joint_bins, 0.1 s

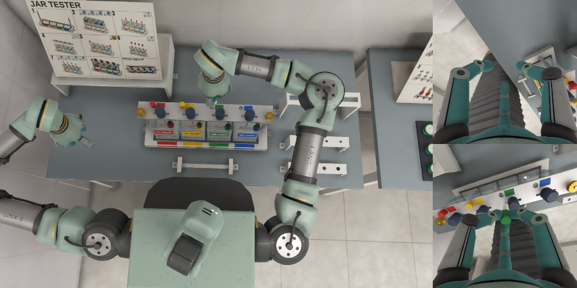R joints 103 18 -92 96 -113 111 -1, 474 -30 337, -1 -1 -100, -72 -69 1, 14, tips 0 -14 146, 14 8 146, -13 8 146. L joints 116 82 -106 129 -120 116 7, 330 394 300, 0 -1 -100, 100 -2 0, 47, tips 0 31 147, 27 -16 147, -27 -16 147. Torso joints 418. Base. Camera 80 -44 1283, 24 0 -97, 3 -100 0

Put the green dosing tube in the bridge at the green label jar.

123 127 126 128 125 124 131 1 128 129 128 127 127 128 129 128 128 128 128 128 128 128 128 128 85 128 128 128 128 128 128 128 128 128 128 128 128 128
